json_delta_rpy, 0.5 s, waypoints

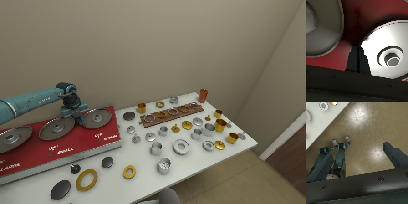R 358 -401 384, 0 0 -100, 0 -100 0, 110. L 535 446 81, 1 3 -100, 63 -77 -2, 2. Base. Camera 115 9 572, 79 8 -60, 11 -99 0

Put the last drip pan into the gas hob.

{"right": {"position": {"x": -0.1, "y": -0.2, "z": -0.2}}, "left": {"position": {"x": 0.2, "y": -0.5, "z": -1.3}, "rotation": {"roll": 0.3, "pitch": 0.0, "yaw": -0.1}, "grip": 0.15}, "base": {"forward": -0.1, "left": 0.0, "turn_left": 0.0}}
